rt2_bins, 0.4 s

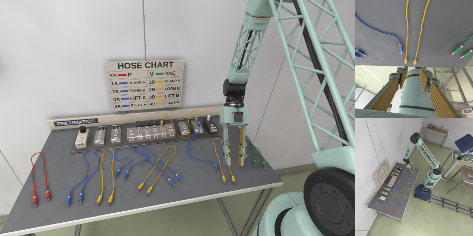R -1 -410 93, 14 63 -76, -98 21 -1, 45. Base. Camera 434 107 721, -23 -80 -56, -97 25 5

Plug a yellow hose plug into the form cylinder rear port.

0 127 133 109 155 124 127 189 128 128 128
